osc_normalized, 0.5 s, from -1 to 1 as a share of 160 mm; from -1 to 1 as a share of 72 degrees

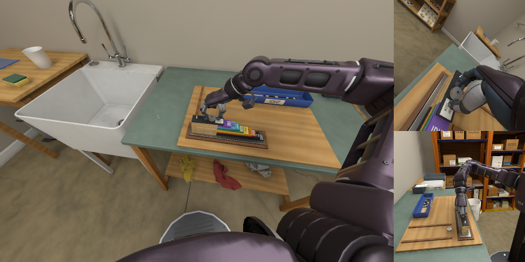R 447 -131 960, 0 0 -100, 40 92 0, 30, tips 13 18 104, 20 61 106, 6 60 105, -9 34 53, -19 34 47. Base. Camera 125 -16 1305, 61 -11 -79, -18 -98 0

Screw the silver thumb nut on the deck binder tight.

[0.003, 0.005, -0.008, -0.001, 0.004, 0.741, 0.27, 0.000, 0.000, 0.000, 0.000, 0.000, 0.000, 0.000, 0.000, 0.000, 0.000, 0.000, 0.009, -0.001, 0.000, 0.006, 0.000, 0.000, 0.000]
